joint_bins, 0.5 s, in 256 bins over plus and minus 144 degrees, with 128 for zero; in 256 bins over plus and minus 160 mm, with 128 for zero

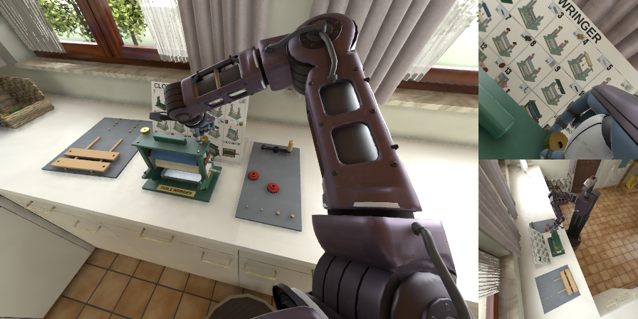R joints 121 27 -127 100 76 -73 107, 563 -133 207, 0 1 -100, 82 -58 0, 7, tips 12 25 104, 16 53 105, 6 37 53, -8 36 47, -18 35 43. Torso joints 772. Base. Head -28 46. Camera 124 -37 560, 61 -33 -72, -47 -88 0

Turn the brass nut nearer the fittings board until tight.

130 122 123 124 135 127 136 0 129 128 127 128 128 128 128 128 128 128 128 128 128 128 128 129 128 128 128 128 128
